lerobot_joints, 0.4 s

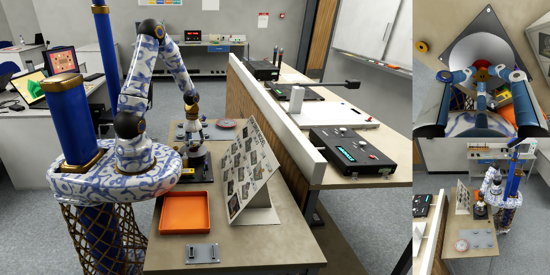R joints -76 25 -17 132 17 25 103, 227 293 898, 1 0 -100, 53 -85 0, 23, tips 0 -18 146, 18 11 146, -16 10 146. Torso joints 578. Base. Camera 452 -749 1512, -13 87 -47, 99 15 0
{"j1.pos": -75.9, "j2.pos": 25.1, "j3.pos": -17.2, "j4.pos": 131.8, "j5.pos": 17.0, "j6.pos": 24.8, "j7.pos": 102.9, "grip.pos": 16, "thumb_x.pos": 0.0, "thumb_y.pos": -18.2, "thumb_z.pos": 146.2, "index_x.pos": 17.9, "index_y.pos": 10.8, "index_z.pos": 146.2, "middle_x.pos": -15.9, "middle_y.pos": 10.1, "middle_z.pos": 146.0, "t1.pos": 577.6, "forward.pos": 0.0, "left.pos": 0.0, "turn_left.pos": 0.0}

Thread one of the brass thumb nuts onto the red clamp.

{"j1.pos": -88.1, "j2.pos": 27.6, "j3.pos": -31.1, "j4.pos": 131.4, "j5.pos": 30.4, "j6.pos": 27.5, "j7.pos": 144.8, "grip.pos": 5, "thumb_x.pos": 1.0, "thumb_y.pos": -6.2, "thumb_z.pos": 141.2, "index_x.pos": 0.3, "index_y.pos": 0.4, "index_z.pos": 136.6, "middle_x.pos": -1.5, "middle_y.pos": 2.8, "middle_z.pos": 138.7, "t1.pos": 577.7, "forward.pos": 0.1, "left.pos": -0.1, "turn_left.pos": 0.0}
